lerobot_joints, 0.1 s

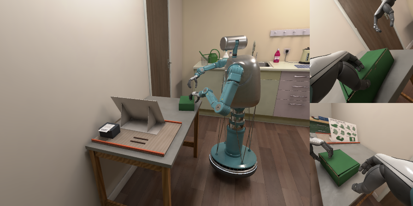R joints 63 72 -70 113 97 -34 8, 459 -211 153, -14 46 -88, 88 46 10, 44, tips 15 17 124, 21 76 125, 4 76 125. L joints 22 32 -55 128 -4 -55 51, 418 28 85, 28 -32 -90, -85 35 -39, 40, tips 15 -20 124, 21 -74 125, 4 -76 126. Torso joints 282. Base. Camera 186 1810 771, 32 -87 -37, -95 -32 -6
{"right_j1.pos": 62.6, "right_j2.pos": 71.9, "right_j3.pos": -70.3, "right_j4.pos": 113.3, "right_j5.pos": 97.0, "right_j6.pos": -33.7, "right_j7.pos": 8.0, "right_grip.pos": 45, "right_thumb_x.pos": 14.8, "right_thumb_y.pos": 17.5, "right_thumb_z.pos": 124.5, "right_index_x.pos": 21.4, "right_index_y.pos": 75.9, "right_index_z.pos": 125.5, "right_middle_x.pos": 4.3, "right_middle_y.pos": 76.3, "right_middle_z.pos": 125.0, "left_j1.pos": 22.1, "left_j2.pos": 32.5, "left_j3.pos": -54.5, "left_j4.pos": 128.0, "left_j5.pos": -4.4, "left_j6.pos": -55.3, "left_j7.pos": 51.2, "left_grip.pos": 42, "left_thumb_x.pos": 15.2, "left_thumb_y.pos": -19.8, "left_thumb_z.pos": 123.9, "left_index_x.pos": 21.1, "left_index_y.pos": -74.2, "left_index_z.pos": 125.2, "left_middle_x.pos": 3.8, "left_middle_y.pos": -76.1, "left_middle_z.pos": 125.8, "t1.pos": 281.8, "forward.pos": 0.0, "left.pos": 0.0, "turn_left.pos": 0.0}

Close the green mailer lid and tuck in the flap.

{"right_j1.pos": 62.5, "right_j2.pos": 71.9, "right_j3.pos": -70.3, "right_j4.pos": 113.3, "right_j5.pos": 97.1, "right_j6.pos": -33.7, "right_j7.pos": 7.9, "right_grip.pos": 46, "right_thumb_x.pos": 15.2, "right_thumb_y.pos": 17.1, "right_thumb_z.pos": 124.6, "right_index_x.pos": 21.0, "right_index_y.pos": 76.8, "right_index_z.pos": 125.4, "right_middle_x.pos": 4.4, "right_middle_y.pos": 76.4, "right_middle_z.pos": 125.0, "left_j1.pos": 21.9, "left_j2.pos": 32.3, "left_j3.pos": -54.8, "left_j4.pos": 126.7, "left_j5.pos": -4.2, "left_j6.pos": -54.9, "left_j7.pos": 51.0, "left_grip.pos": 42, "left_thumb_x.pos": 14.9, "left_thumb_y.pos": -18.8, "left_thumb_z.pos": 123.9, "left_index_x.pos": 21.1, "left_index_y.pos": -74.1, "left_index_z.pos": 125.2, "left_middle_x.pos": 3.7, "left_middle_y.pos": -74.0, "left_middle_z.pos": 125.3, "t1.pos": 281.7, "forward.pos": 0.1, "left.pos": 0.1, "turn_left.pos": 0.0}
